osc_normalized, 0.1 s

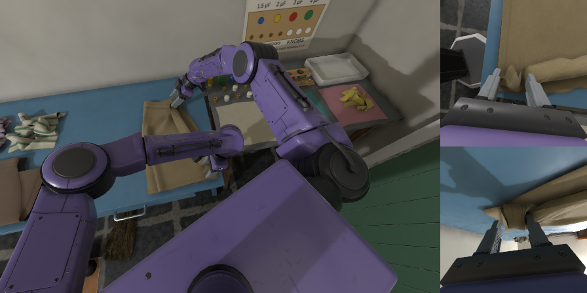R 697 -180 846, 31 62 -72, -92 39 -5, 50. L 310 -126 835, 14 34 -93, 92 -39 -1, 50. Base. Head -35 62. Camera 103 -38 1432, 38 -27 -88, -57 -82 0

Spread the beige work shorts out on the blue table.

[-0.008, -0.034, 0.054, 0.000, 0.000, 0.000, -0.06, 0.002, 0.005, 0.047, -0.041, 0.010, 0.000, -0.07, 0.000, 0.000, 0.000, 0.000, 0.000]
